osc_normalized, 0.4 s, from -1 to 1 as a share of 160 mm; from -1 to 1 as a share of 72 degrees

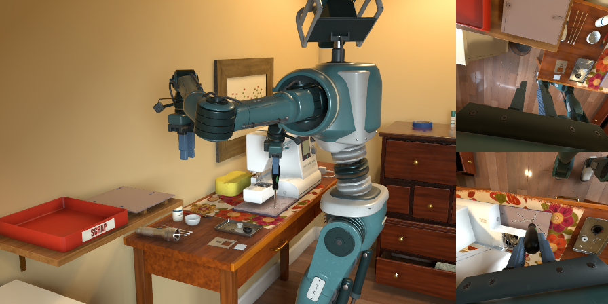R 307 -175 949, 11 -24 -96, -32 91 -26, 25. L 357 329 1098, 0 0 -100, -1 -100 0, 23. Base. Camera -393 1389 1382, 49 -85 -21, -87 -50 -2

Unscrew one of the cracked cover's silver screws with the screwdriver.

[0.001, -0.005, 0.002, -0.076, 0.155, 0.638, 1.00, 0.000, 0.000, 0.000, 0.000, 0.000, 0.000, 0.58, 0.000, 0.000, 0.000]
